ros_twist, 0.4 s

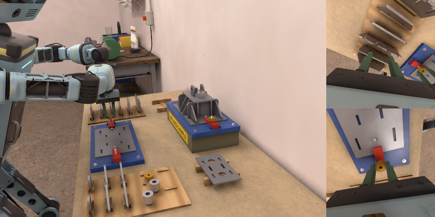R 429 166 69, 0 0 -100, -100 1 0, 28. L 427 381 128, 0 -1 -100, 26 -96 1, 46. Base. Camera 411 -1134 536, 20 92 -33, 97 -24 -7

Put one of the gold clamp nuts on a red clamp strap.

right_twist: {linear: {x: -0.001, y: 0.000, z: -0.017}, angular: {x: 0.00, y: 0.00, z: 0.00}}
right_gripper: {position: 0.000}
left_twist: {linear: {x: 0.000, y: 0.000, z: 0.000}, angular: {x: 0.00, y: 0.00, z: 0.00}}
left_gripper: {position: 0.046}
cmd_vel: {linear: {x: 0.000, y: 0.000}, angular: {z: 0.000}}
